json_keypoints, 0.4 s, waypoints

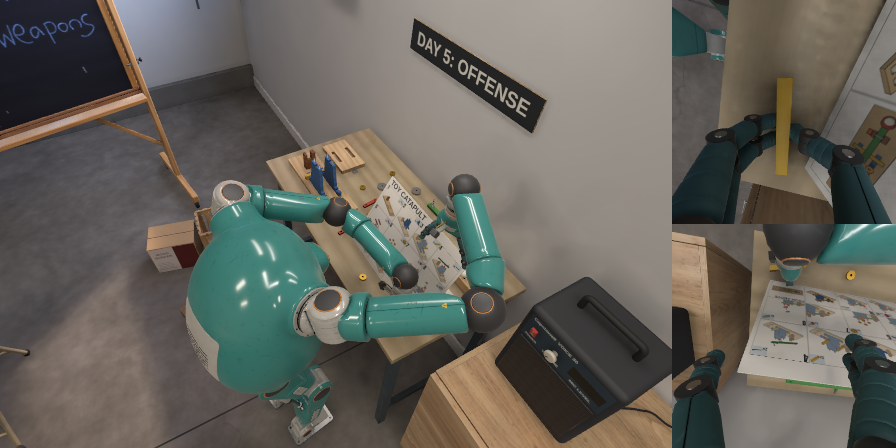R 453 -239 299, 0 0 -100, 0 100 0, 126, tips 0 -75 146, 12 74 147, -12 74 147. L 315 -219 18, -4 0 -100, 100 3 -4, 8, tips 0 12 145, 12 -13 146, -12 -12 147. Base. Camera -229 -595 1204, 41 52 -75, 78 -63 -1
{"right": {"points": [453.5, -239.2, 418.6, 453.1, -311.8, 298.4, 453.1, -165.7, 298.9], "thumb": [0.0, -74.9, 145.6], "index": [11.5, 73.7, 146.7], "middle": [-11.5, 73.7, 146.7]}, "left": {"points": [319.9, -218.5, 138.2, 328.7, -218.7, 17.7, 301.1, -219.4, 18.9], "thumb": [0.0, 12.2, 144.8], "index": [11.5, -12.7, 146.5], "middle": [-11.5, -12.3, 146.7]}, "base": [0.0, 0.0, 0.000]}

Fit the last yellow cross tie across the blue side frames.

{"right": {"points": [453.2, -239.0, 418.6, 453.0, -312.0, 298.6, 453.1, -165.9, 298.7], "index": [11.5, 73.6, 146.8], "middle": [-11.5, 73.6, 146.8]}, "left": {"points": [320.4, -217.5, 151.6, 325.3, -217.8, 31.3, 305.3, -218.3, 32.2], "thumb": [0.0, -16.9, 127.7], "index": [11.5, 10.2, 134.8], "middle": [-11.5, 12.7, 133.7]}, "base": [0.3, 0.2, 0.000]}
